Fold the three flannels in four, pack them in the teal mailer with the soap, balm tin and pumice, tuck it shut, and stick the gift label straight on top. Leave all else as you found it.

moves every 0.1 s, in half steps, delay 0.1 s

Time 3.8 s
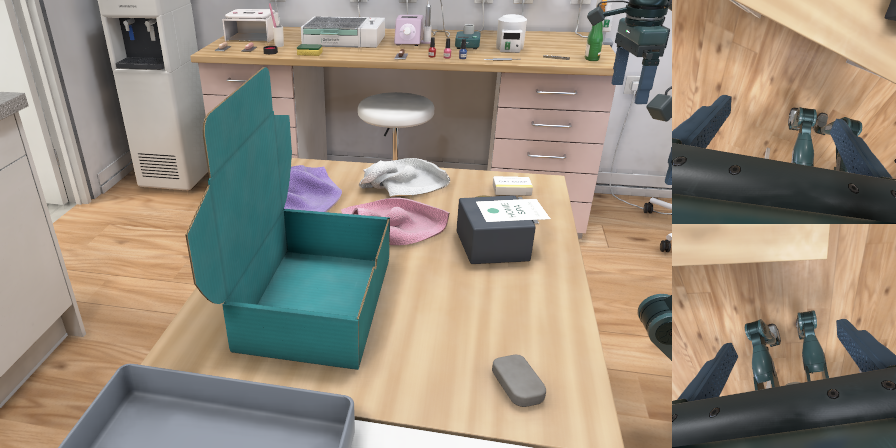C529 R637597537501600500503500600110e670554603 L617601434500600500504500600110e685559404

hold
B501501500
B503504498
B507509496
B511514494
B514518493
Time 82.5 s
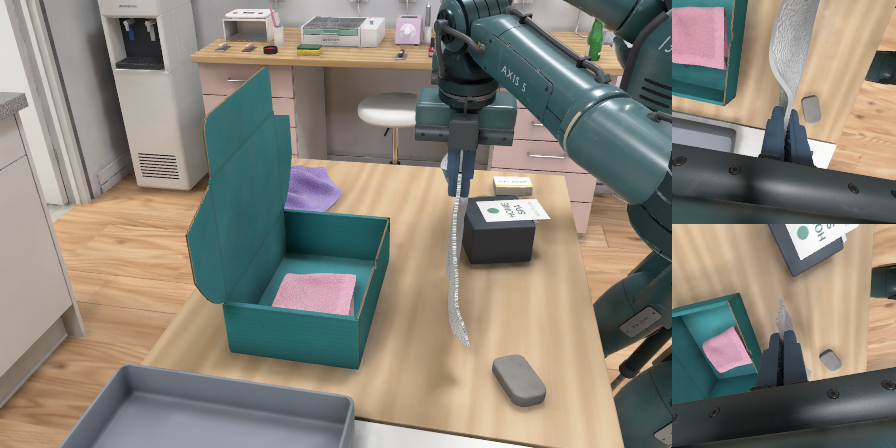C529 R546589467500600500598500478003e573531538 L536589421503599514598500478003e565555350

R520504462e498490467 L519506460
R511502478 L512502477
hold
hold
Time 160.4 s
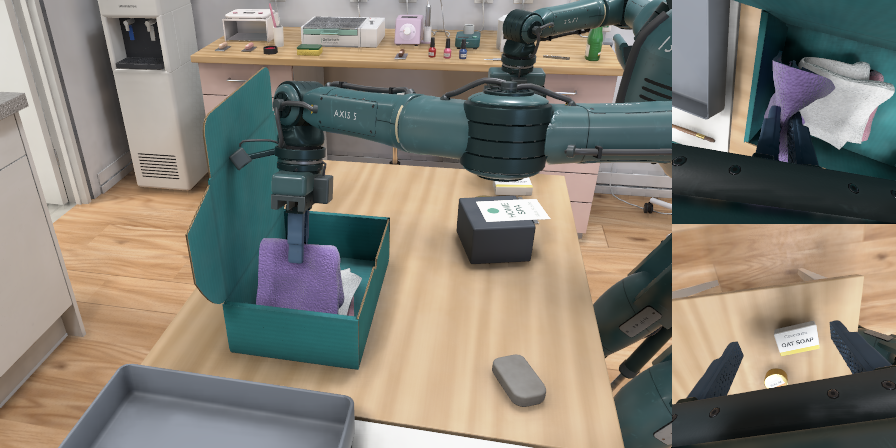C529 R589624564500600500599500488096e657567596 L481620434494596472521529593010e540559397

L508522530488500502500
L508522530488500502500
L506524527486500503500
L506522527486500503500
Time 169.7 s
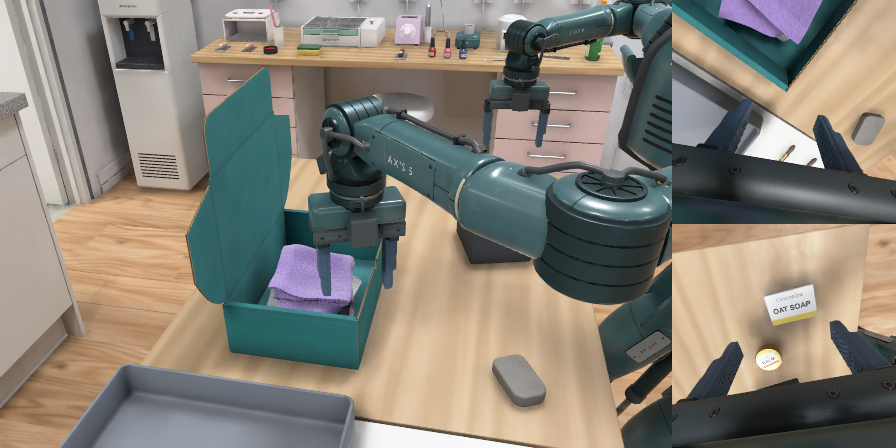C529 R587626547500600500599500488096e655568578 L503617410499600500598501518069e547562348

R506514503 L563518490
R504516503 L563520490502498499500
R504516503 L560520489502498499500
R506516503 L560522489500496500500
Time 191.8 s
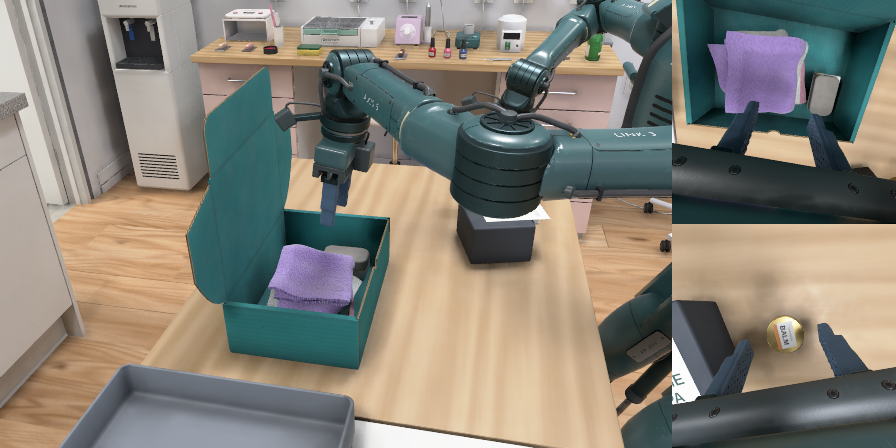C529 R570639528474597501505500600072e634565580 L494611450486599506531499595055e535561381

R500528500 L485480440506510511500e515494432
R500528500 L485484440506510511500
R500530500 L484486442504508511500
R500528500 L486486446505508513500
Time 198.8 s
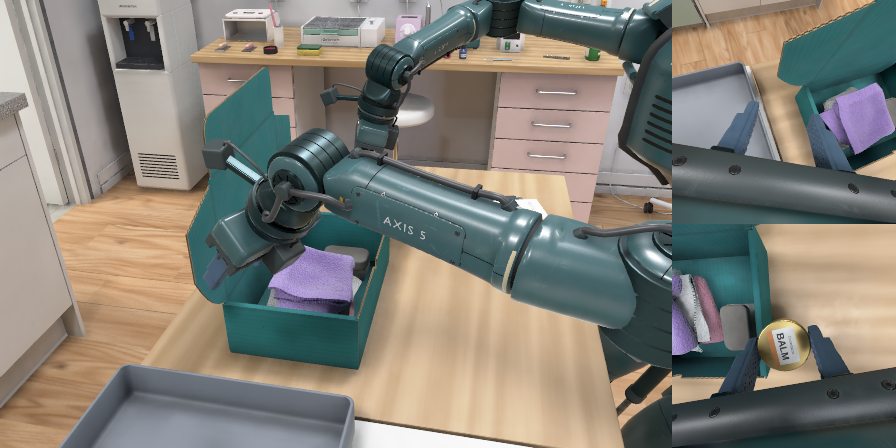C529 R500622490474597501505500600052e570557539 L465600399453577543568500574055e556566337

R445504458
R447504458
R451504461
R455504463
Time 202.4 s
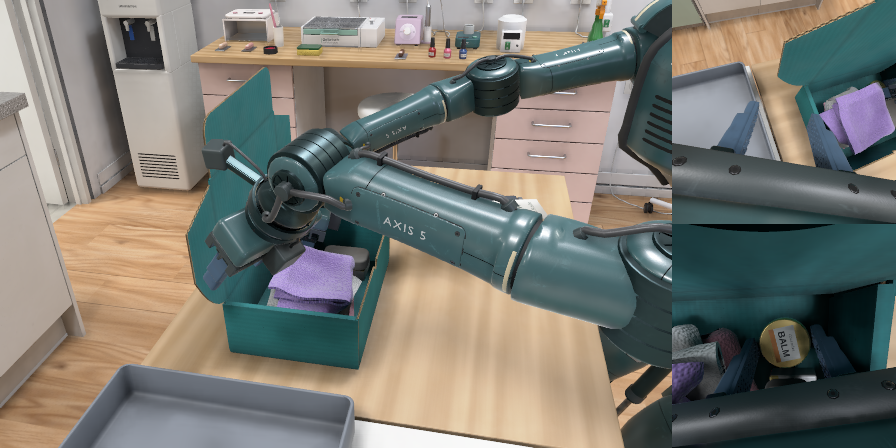C529 R479650475474597501505501600058e561579500 L465600399453577544568500574055e556566337

R502466499
R503454501
R506452499
R506450499
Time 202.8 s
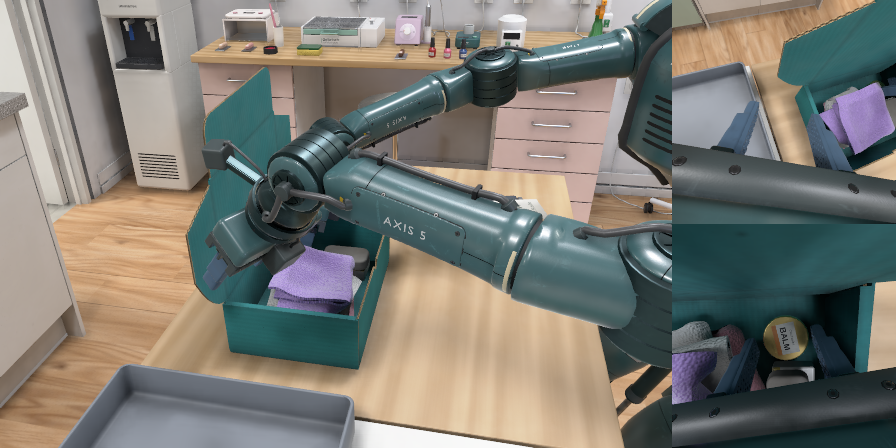C529 R479644475474597501505501600058e561575504 L465600399453577544568500574055e556566337

R506448499
R507450501
R507450501
R507454501
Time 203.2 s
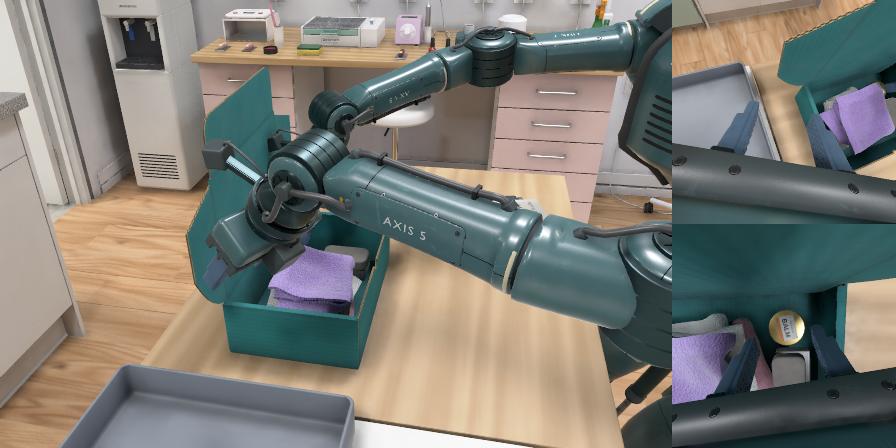C529 R480633474474597501505500600058e560568509 L465600399453577544568500574055e556566337

R507458501
R509462504501498502500
R510462510500498504500
R512466518501496506500
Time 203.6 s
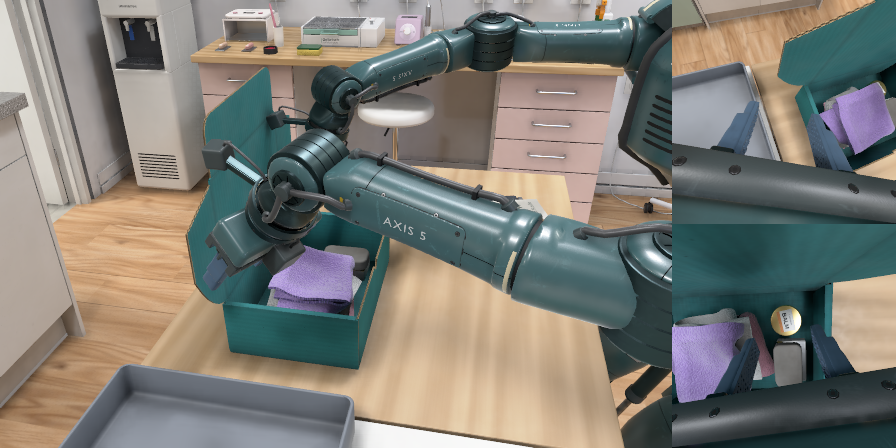C529 R482623475473596501504500600058e561561515 L465600399453577544568500574055e556566337

R513466527500492509500
R514470533500490512500e518470561
R514468538499490514497
R516472537501490513500
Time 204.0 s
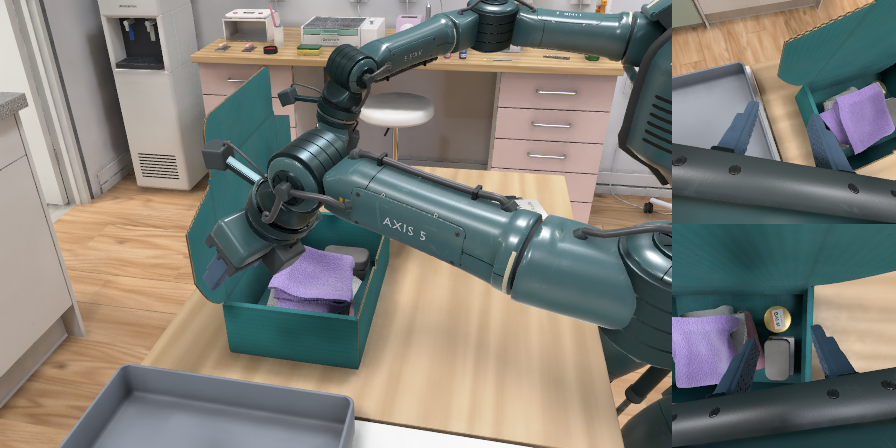C529 R485616480467594500499500600058e564557524 L465600399453577544568500574055e556566337

R511474537501490513500
R508474539498488513500
R506474540498488513500
R507474542499488514500
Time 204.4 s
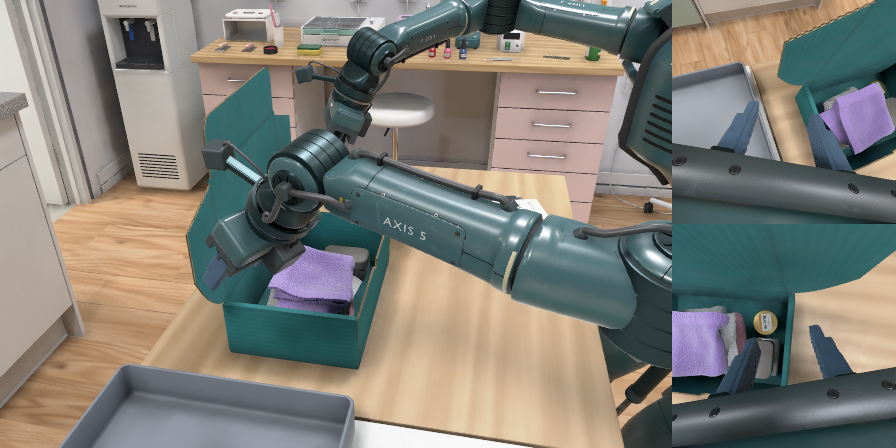C529 R487610490457590495490500600055e571553540 L465600399453577544568500574055e556566337

R505476543498488517500
R505476545498486517500
R506478547497486515500
R505478543497486515500
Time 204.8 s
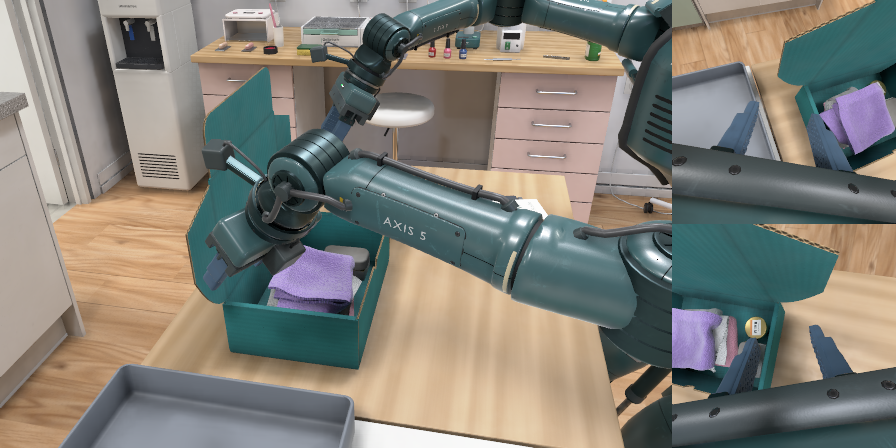C529 R488605498448585490482500598055e577553549 L465600399453577544568500574055e556566337

R504482541497488515500
R503486535496490514500
R503488530497490511500
R502494517
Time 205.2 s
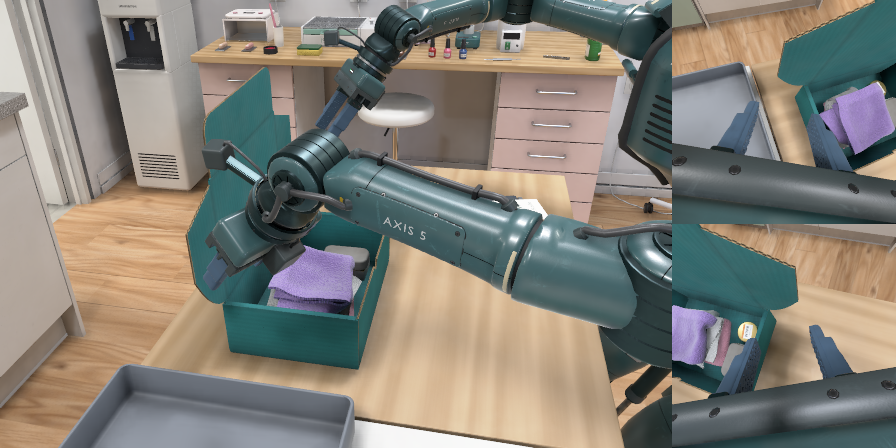C529 R489601506440578483473500596055e585554558 L465600399453577544568500574055e556566337

R501498506
hold
hold
R479504495 L484504516
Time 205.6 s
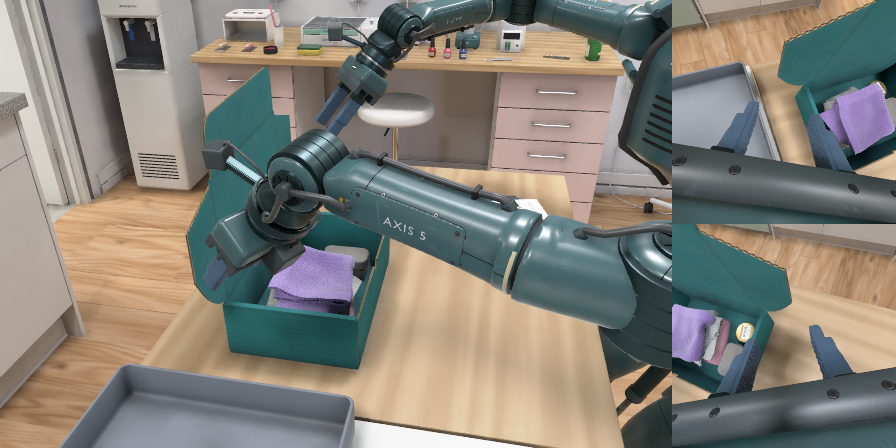C529 R490600509439577481470500595055e587555560 L465600399453577544568500574055e556566337

R459510488 L468510529
R448514485 L460514536
R448512485 L460514536
R453510485 L465510535
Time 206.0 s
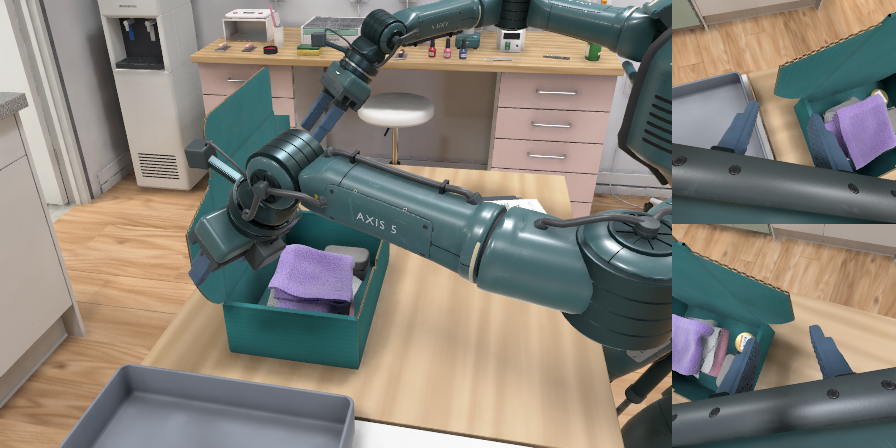C529 R481602506439577481470500595055e581556555 L458602405453577544568500573055e551567343

R457510485 L470510533
R467508486 L478506526
R479504487 L487504521e488494520
R490502490 L497502515
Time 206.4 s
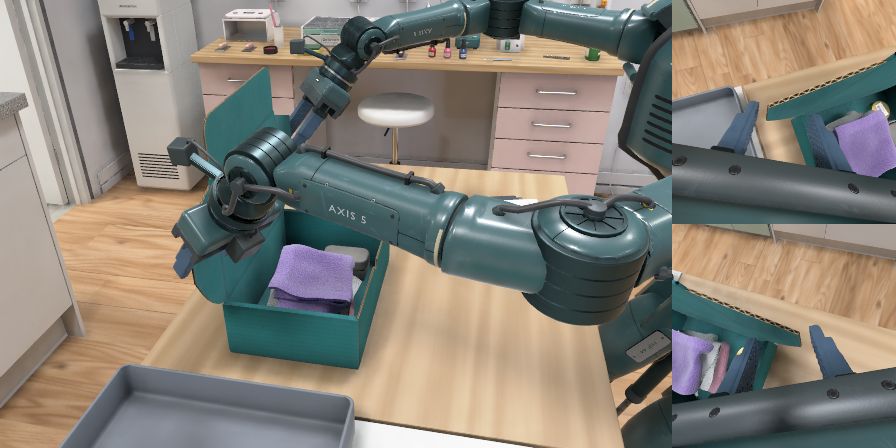C529 R473604503439577481470500595055e575558547 L452604411453577544568500574055e545568352

R498500492 L503500510
R505500493 L506500506
R507500492 L508500502
R510500492 L513500502
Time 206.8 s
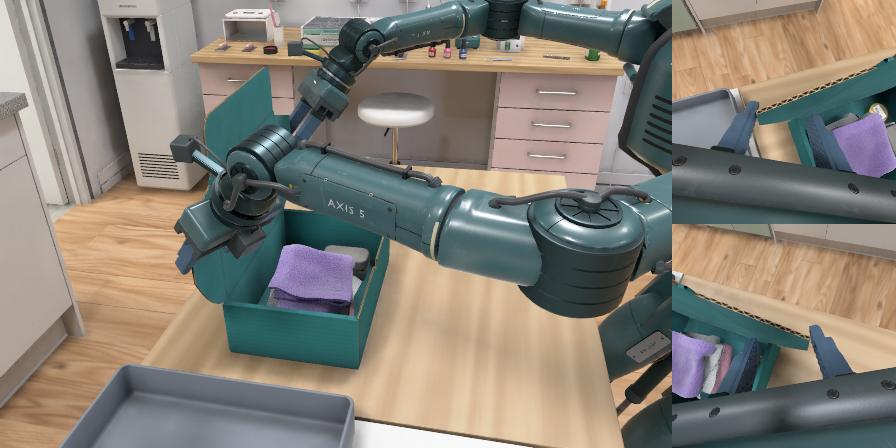C529 R473604501439577481470500596055e574559546 L453604413453577544568500574055e544567353

R515500494 L516500500
R519500494500502500500 L521500500500498500500
R518500492500504500497 L522500502
R517498489500504500500 L520498503500496500500
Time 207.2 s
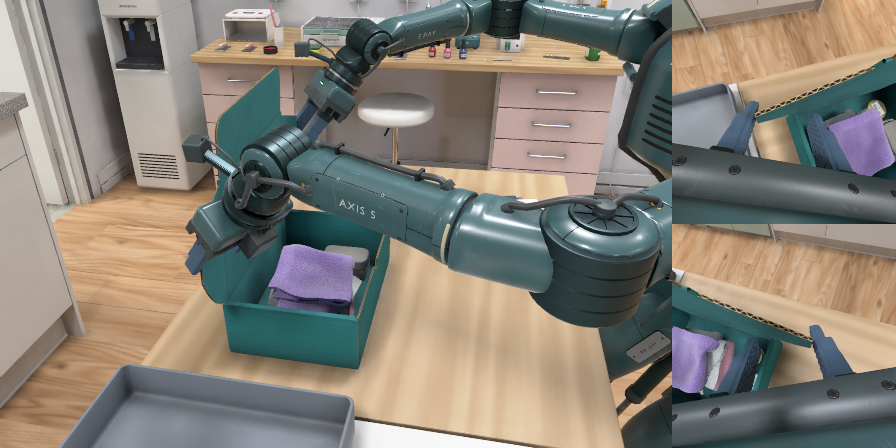C529 R476604500438577482472500596055e575558548 L457604413452577543567500574055e546567350

R514498488498504501500 L519498505500494500497
R513498486498506501500 L518498508503494501500
R513498482498506501496 L518498513503496501497
R511498478498506501500e496484493 L517498514502494499500
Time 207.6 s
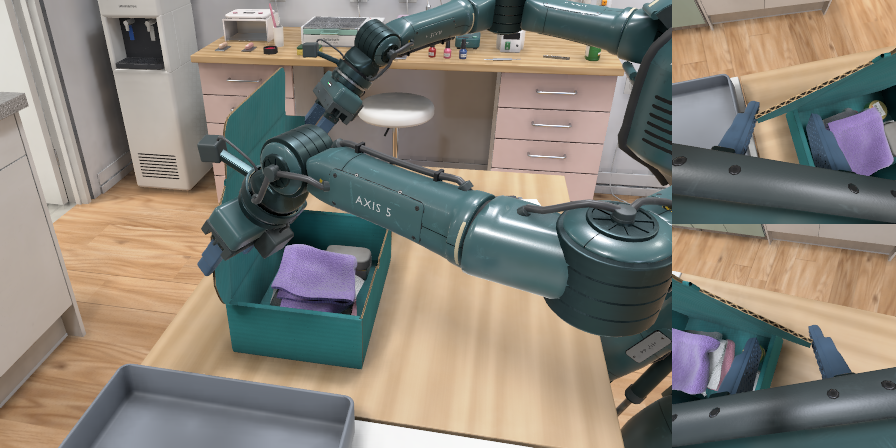C529 R479605500438577486477499597051e576556549 L460604412450577540563501578052e548567346

R510496476498506501497e496488493 L516496516503492501496
R509498479498508501500e496492493 L514498517503492501500
R506500483498508501500 L512500514500494500500
hold
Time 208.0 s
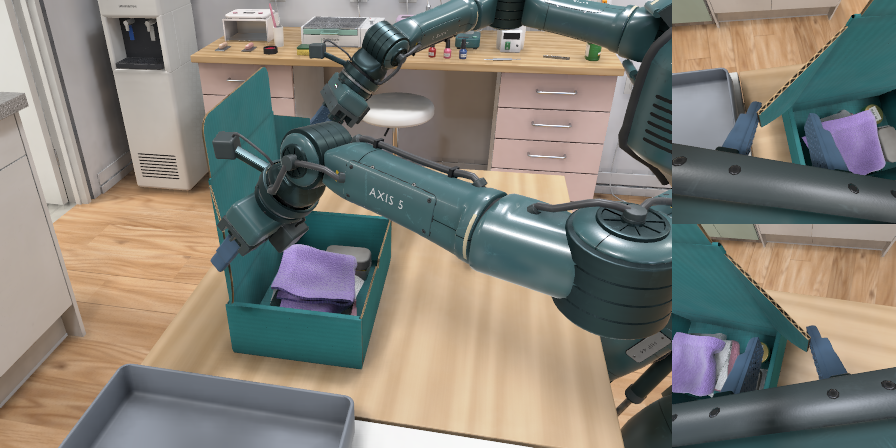C529 R482604496436576490483499599049e576554548 L463604414447576537557500582049e549566345

hold
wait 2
R503502489499502498497 L505502509502498499497
R506502485499504498495 L511502512502494499500
R505500481500508500500 L512500514500492500495
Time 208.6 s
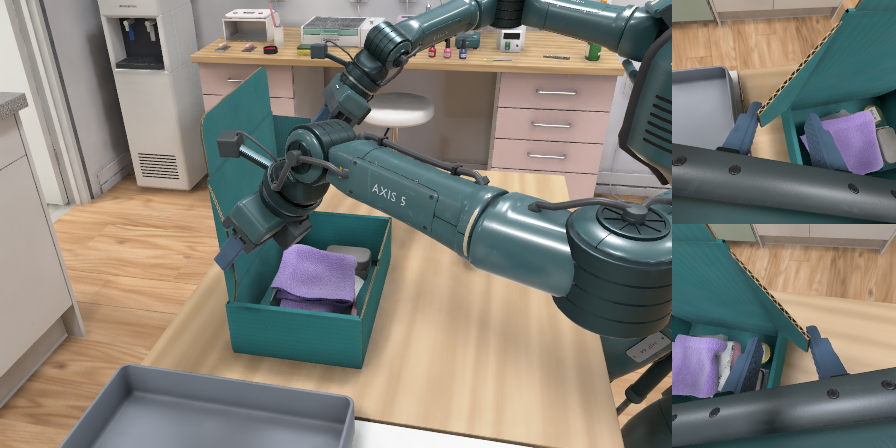C529 R482604496436576491486500599047e575554547 L464604415447577536556500583049e549566345

R504500482500510500497 L510500515500490500500
R503500480500510500500 L509500516500490500500
R501502481500512500500 L509500516500488500496
R498502480500514500500 L507500517500486500500
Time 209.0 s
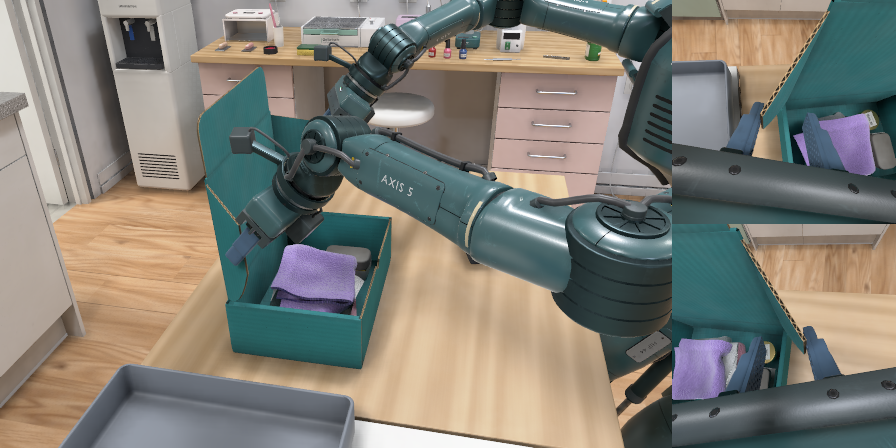C529 R483604492436576495493500600042e574553545 L466604417444577532550500587045e549566345

R498502483500514500495 L505502518500486500497
R498502483500514500500 L503502519500486500500
R496502484500514500500 L503500519500486500497
R495502482499514498500 L503500519500486500500e488492516
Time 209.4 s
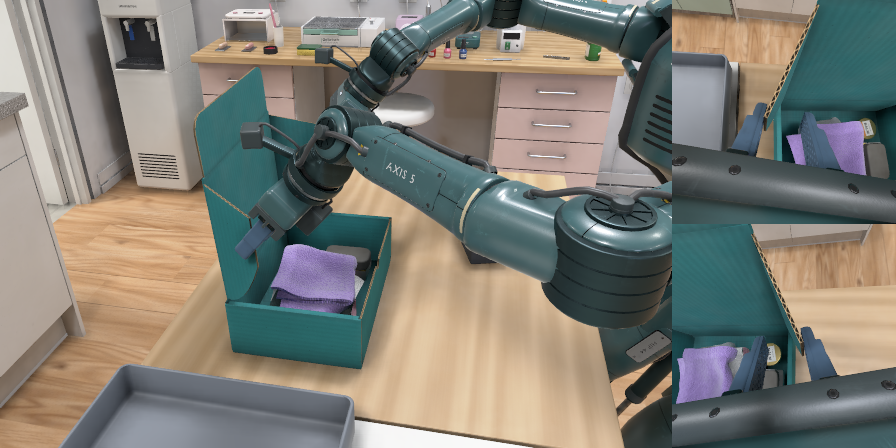C529 R483604489435576502503500600037e571552541 L468604420441576526540500592039e548565347

R495500482499514498496 L502500517500486500500e489492517
R495500482500512500500 L501500518500488500500e487496521
R493502483500512500500 L501502518500488500496e488498520
R492502486500510500500 L500502516500490500500
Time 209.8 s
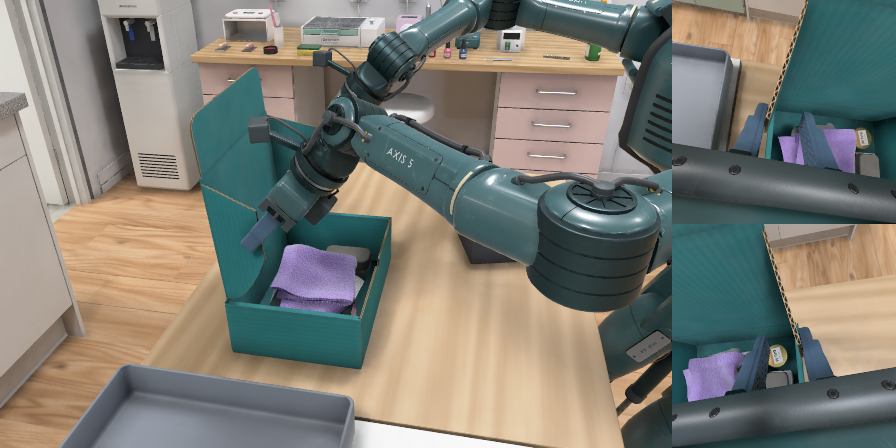C529 R482604486436577509513500599034e568551535 L468604423439576520531500595036e545564351

R493502488500510500496 L498500517500490500500
R492500490500508500500 L496500514500492500500
R492500490500506500500 L498500513500494500500
hold
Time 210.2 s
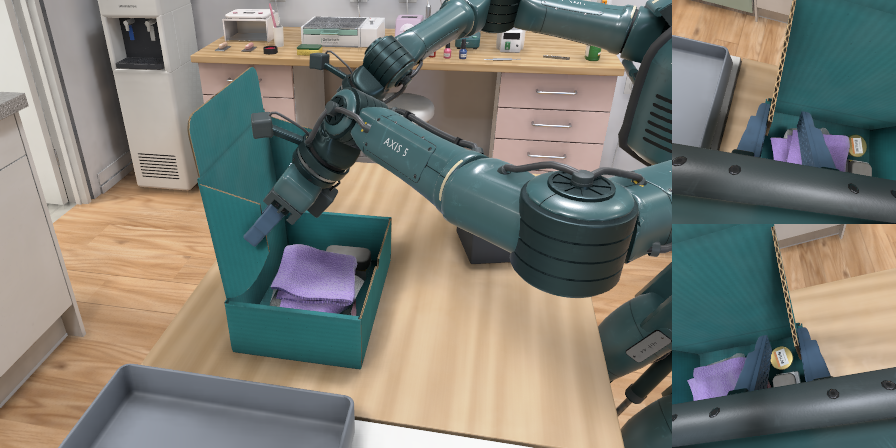C529 R481604483437577514521500598030e566551530 L468604427437577515524500597032e543564355

L499502503500498500497
L498502501500500500497
hold
hold
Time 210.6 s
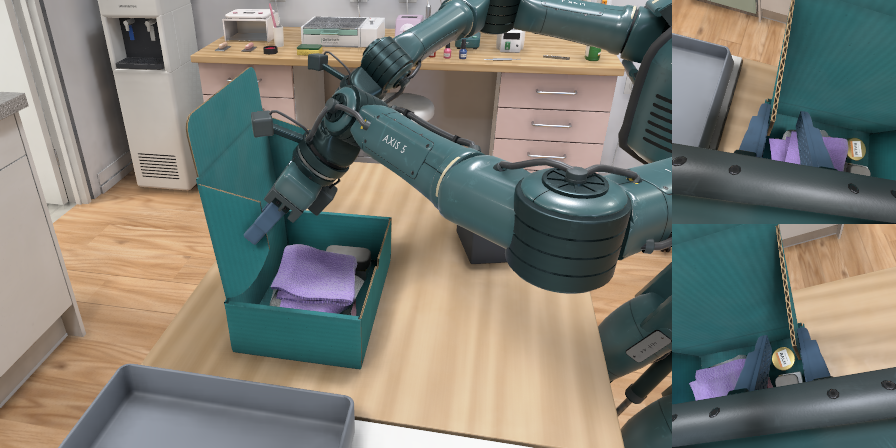C529 R480604482437577514522500598030e566551529 L468604427437576514522501598030e543564356

L501500502
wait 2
R500500504498500501497 L498500496502500499497
R500500509 L498500492500500500497
R502502512500500500497 L498502488500500500497
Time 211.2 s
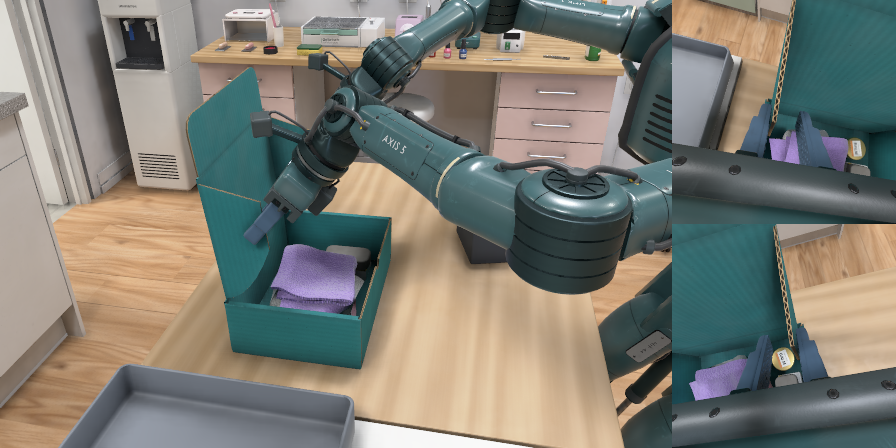C529 R480604483437576514522500598027e566551529 L468604427437577514522500598027e543564356

R502502512 L498502488500502500497
R501500511500500500497 L497500490500500500497
R501500506 L498500492500500500497
R500500504500500500497 L498500496500500500497
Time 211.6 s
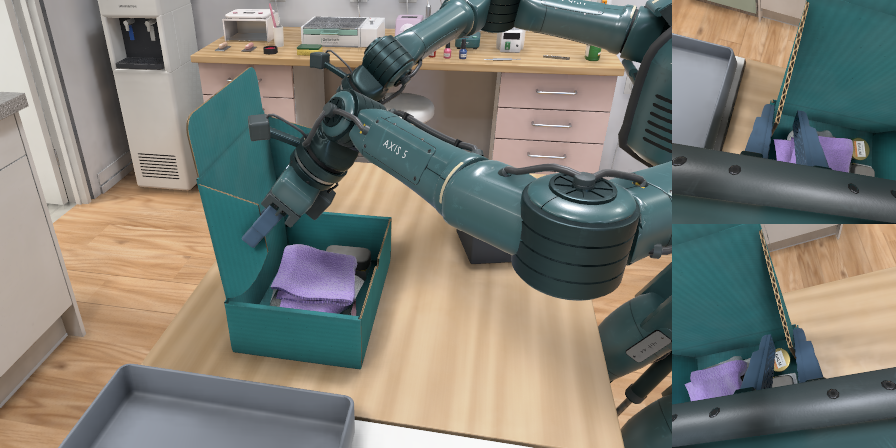C529 R481604485437576514522500598022e567551531 L467604425437577514522500598021e544564354

L499500498500500500497
R500500500500500500497 L500500500500500500497
L500500500500500500497
R500500500500500500497 L500500500500500500497
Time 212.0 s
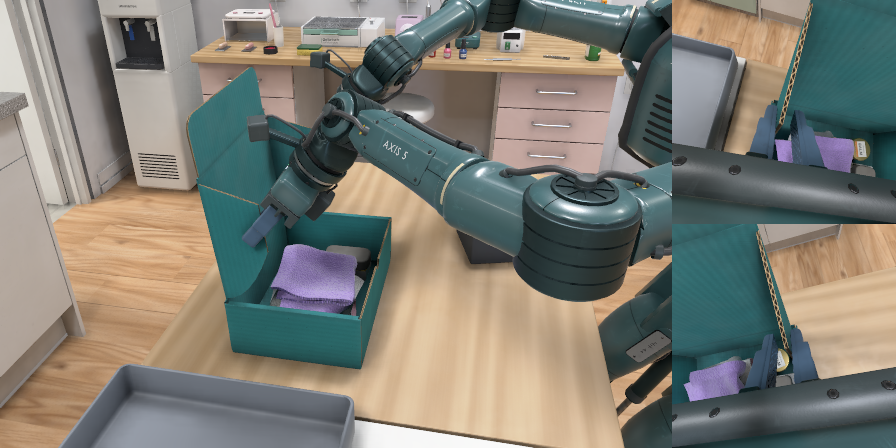C529 R481604486437576514522500598016e567551532 L467604424437576514522500598016e544564354

L500500500500500500497
R499500498500500500497 L500500500500500500497
L501500502500500500497
R500500500500500500497 L501500502500500500497
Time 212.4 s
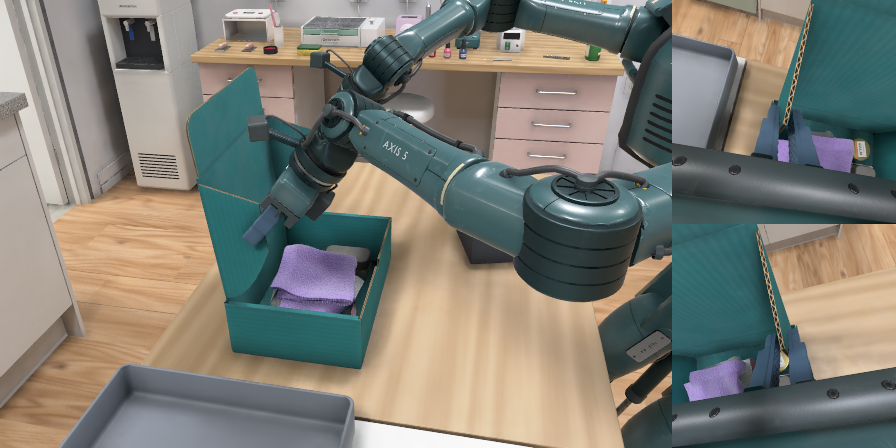C529 R481604486437576514522500598011e567551532 L467604424437576514522500598010e544564354

R500500500
R499500498500500500497 L500500500500500500497
R499500498
L500500504
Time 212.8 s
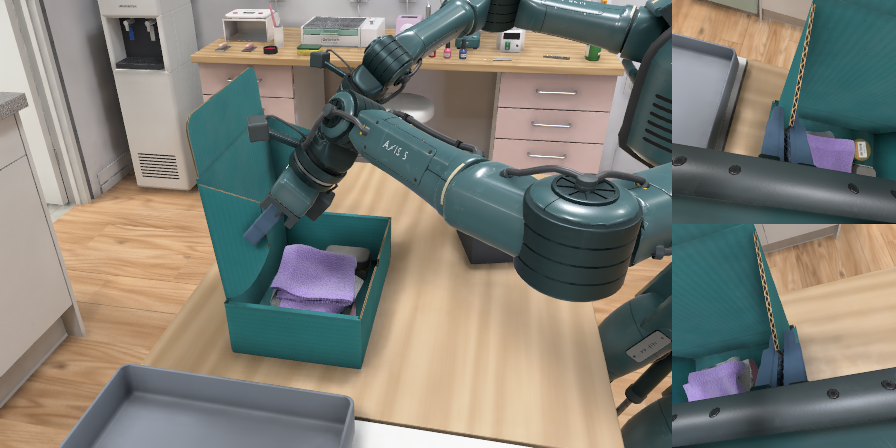C529 R481604486437576515523500597002e567551532 L467604424437576514521500598003e544564354

hold
hold
R500500496498498501506
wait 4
R504502495500498504500 L505502502500502504500
R510504492500498509500 L510506501502502508500
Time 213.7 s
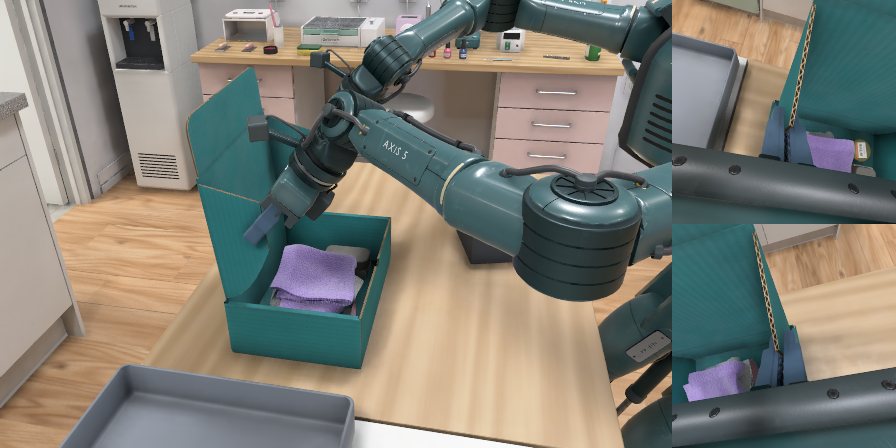C529 R481604486437576515523500597002e567551532 L467604424437576514521500598003e544564354

R512506493502498512500 L513508499502502512500
R514508492502498512500 L516508500502502512500
R514508492503498514500 L516510500503502514500
R516510491503498514500 L516512500503502514500
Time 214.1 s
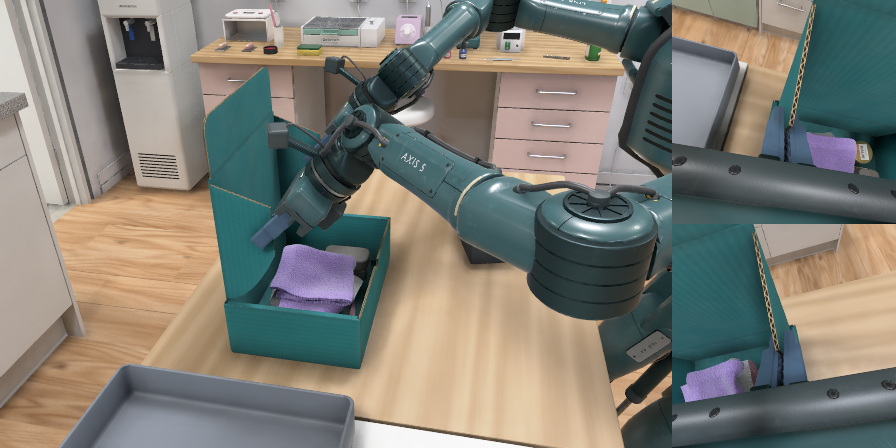C529 R484606485430570517523500597003e568551534 L470605423430570515521500598003e546566350

R517512493504498516500 L518512499502504517500
R517514493502498517500 L518514499502504517500
R517514493502498517500 L518516499504502516500e512510484
R516514491504498516500 L516516500504502516500
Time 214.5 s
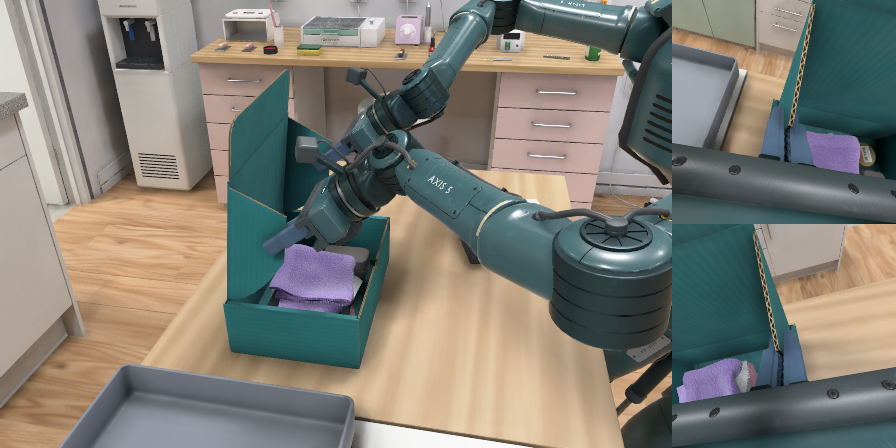C529 R487608485422560519523500597003e568553535 L473608422422560517521500598003e549570346

R514516492504498516500 L516518500502502517500
R514518492504496516500 L516518500502502517500
R514520492504496516500 L516520500503502514500
R512520493503498514500 L516520500503504514500
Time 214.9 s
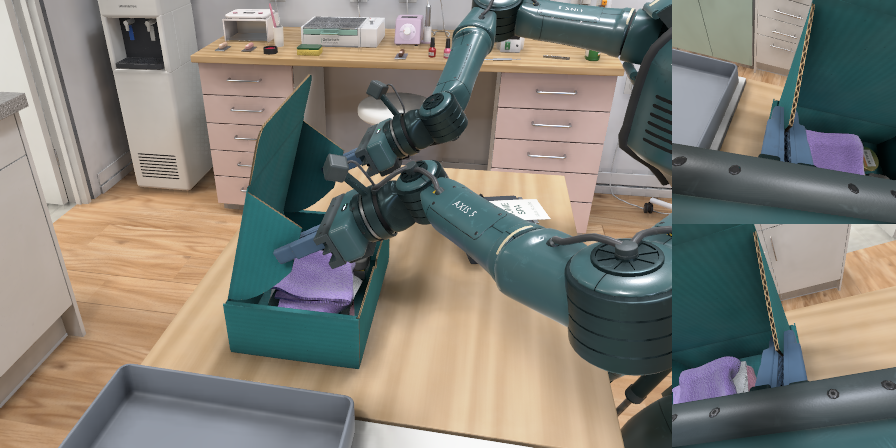C529 R491610484415548520523500597003e568556536 L476610421414548518521500598003e552573343

R512520493502498512500 L514520501503504514500
R510518492502498512500e495510491 L513520502502502512500
R510518492502498512500e492496482 L513520502501502511500
R507518492503496510500e492488482 L511518503500502509500
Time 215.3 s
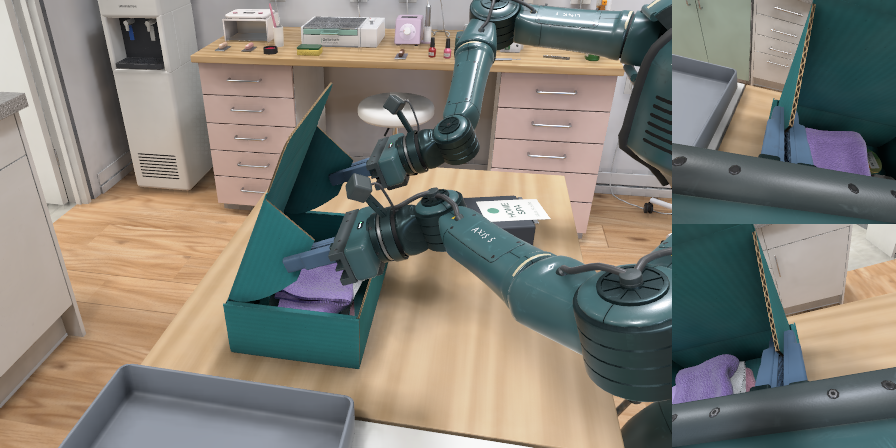C529 R493613483410537522523500597003e567560535 L479613421409537520521500598003e554578341

R507516492501496506500e492478477 L509516504499502507500
R505514493500498504500e491474471 L509514504501504506500
R503510494501498502500e495484482 L506512503
R500506496e498492492
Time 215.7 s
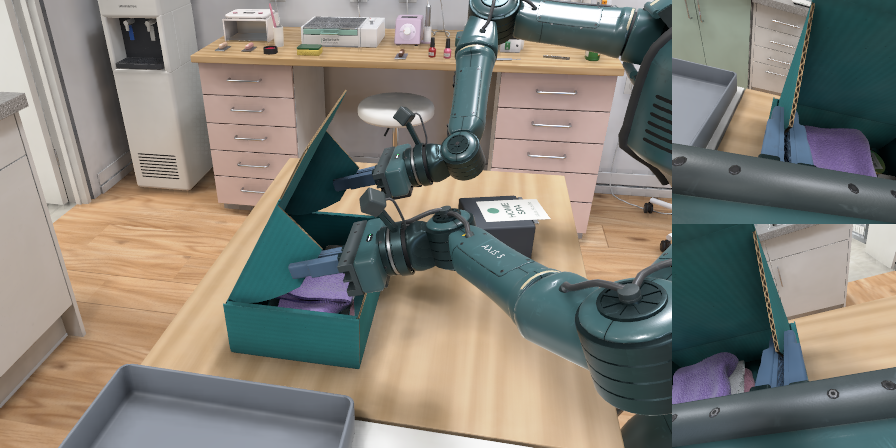C529 R494616483408531523524500597003e565556529 L480616420407530520521500598003e555581340

hold
hold
R502508495500496500500e498496492 L505510504499502498500
R503514494e496492484 L507516505498502501500
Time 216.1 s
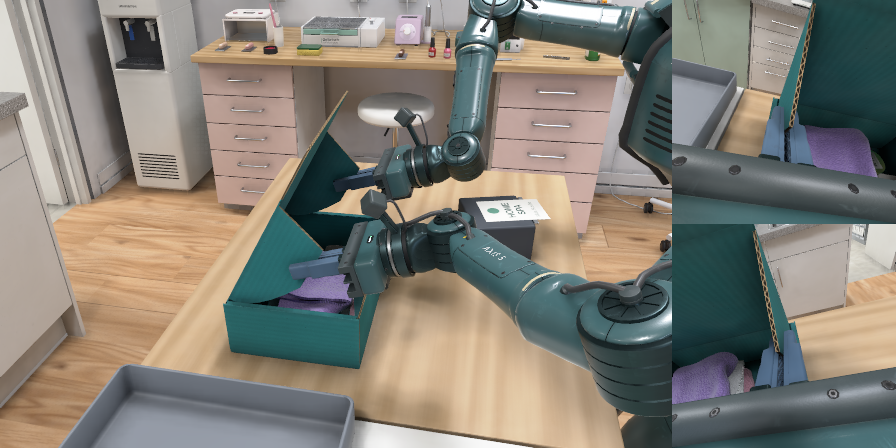C529 R494616483407530522524500597003e565555529 L480616420407530520521500598003e555581340

R505518493501496502500e494488476 L509520504
R507520492501496502500e494490476 L509522504500502500500
R507522492501496502500e493488472 L509522504501502502506
R507524492501496502506e492492470 L509524504499504503500
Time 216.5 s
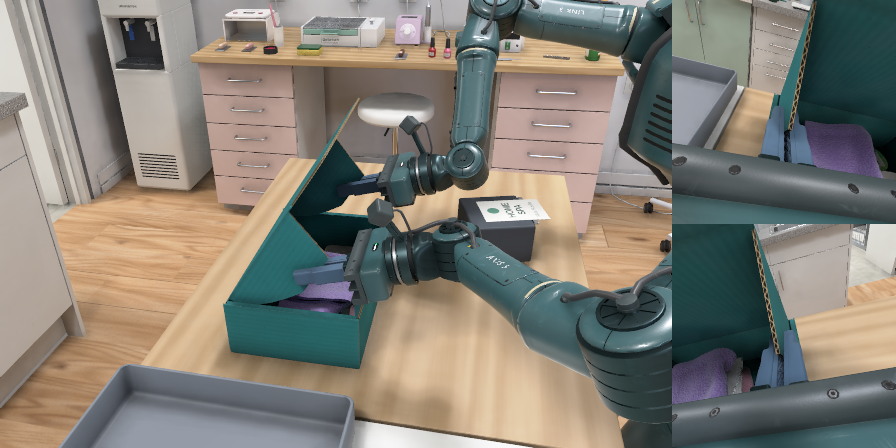C529 R496618483406527523523500597003e564553525 L482618420406527520521499598003e556583340

R505524493501496502500e493494472 L508524502499504503500
R505524493501496502500e493496472 L508524502499504503500
R503522494e494498473 L506524503
R502520495500498500500e495498475 L505522504498502501500
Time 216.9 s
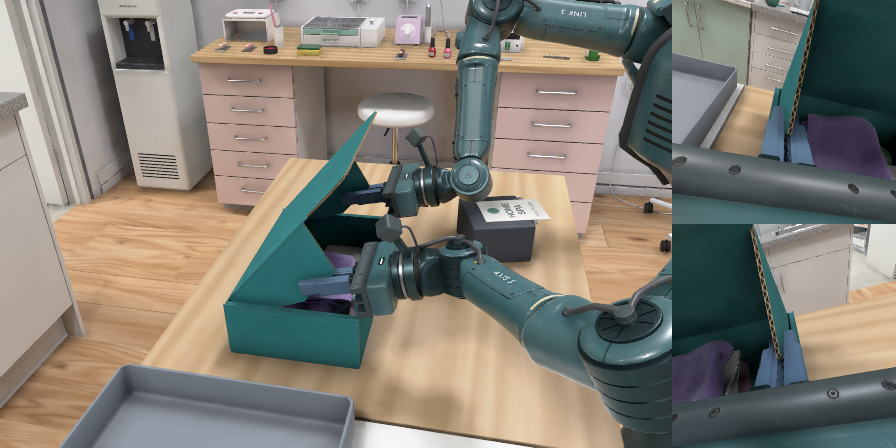C529 R497622482405524522523500597003e563552518 L483622420405524521521500598004e557586340

R502518495501498502500e497502481 L505520504499502503500
R502514495e497506486 L505516504
Re499500494 L502512504
hold
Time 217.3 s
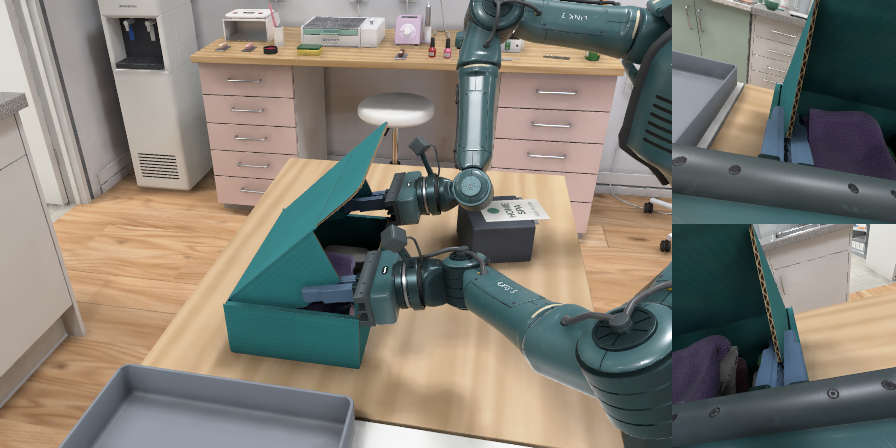C529 R498625482405522523524500597003e562553514 L484625420404521521521500598004e557588341

hold
hold
R497504495499496498510 L500506504500502500500
R497504495499496498519 L500504504500502504500
L500504504501502506500
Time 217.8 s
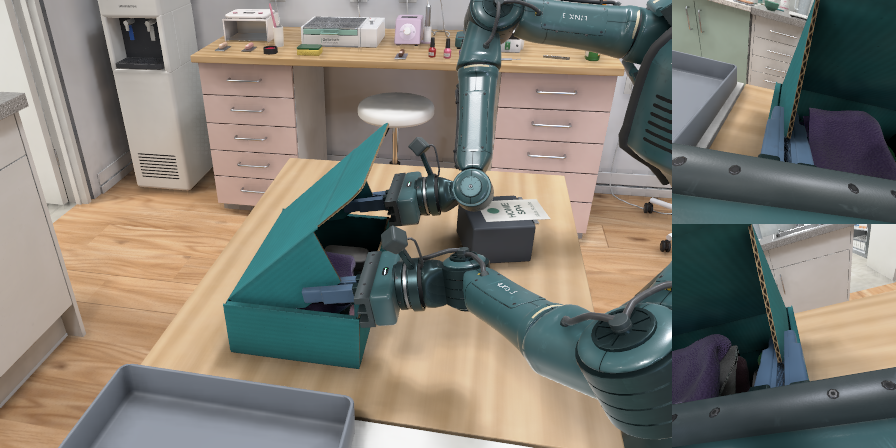C529 R498625482405522522523500597008e562553514 L484625420404520521521499598003e557588341

R502500499 L501500502500502509500
R509498500 L501498502501502511500
R517496498 L501496502501502511500
R529492495 L501496502501500511500
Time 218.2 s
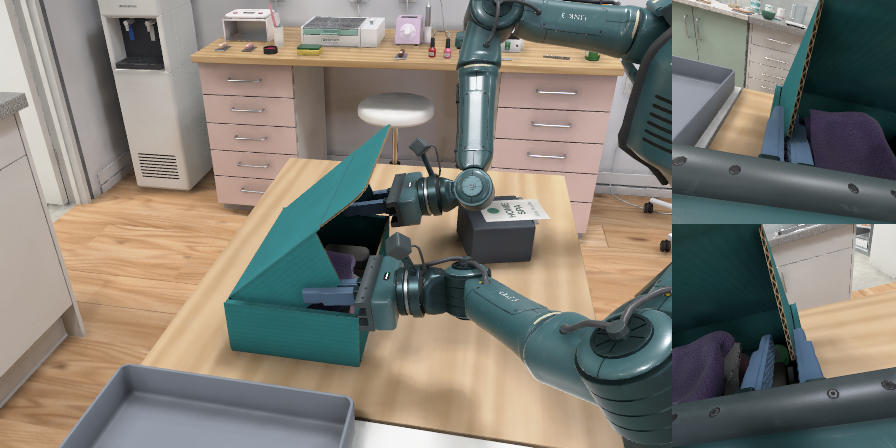C529 R499625482405523521522500598022e562553514 L484625420404515522522499597003e558590341

R539490492 L501498502501500511500
R545488491 L500498500501500511500
R545488491500500500503 L500498500500500509500
R544486492
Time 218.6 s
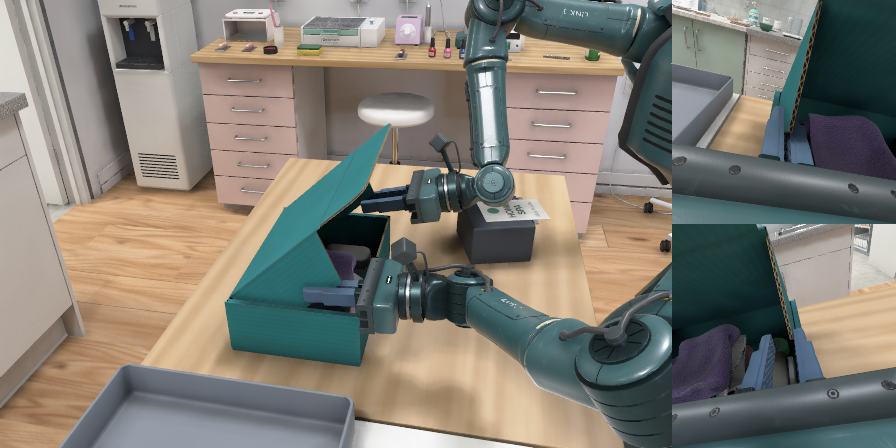C529 R507623480405523521522500598023e562551514 L484625420403508522523500597003e558591341

R539484492
R531484494499502498500
R527482494499502494503
R524480494499500489500
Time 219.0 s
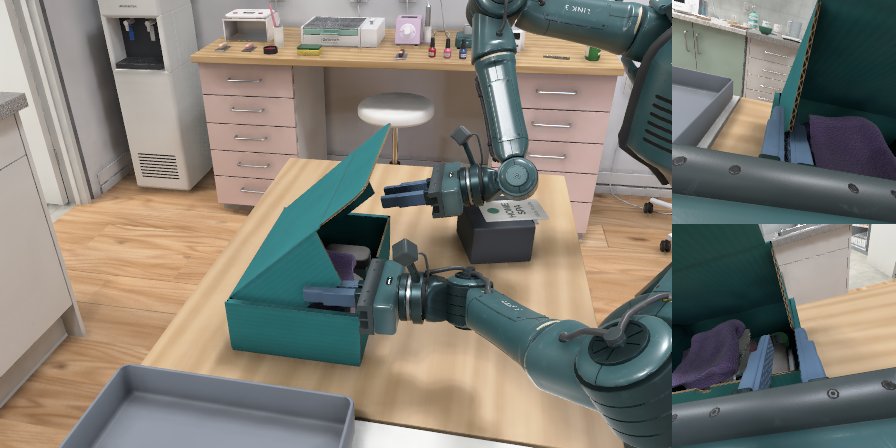C529 R515619479405524522522500597028e563548514 L484625420403507522522500597003e558592341

R525476491497500486503
R525474491497500481500
R522472490495500478500
R522472490494500476500
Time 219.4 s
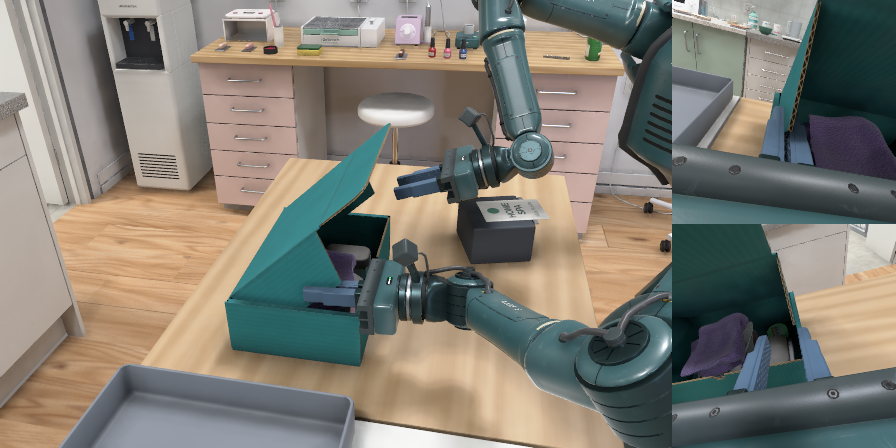C529 R521614477409535521522500598031e565542517 L484625420403507522522500597003e558592341

R521470488494500473504
R521468488495500471500
R518468488492500470500
R515468490492500470500
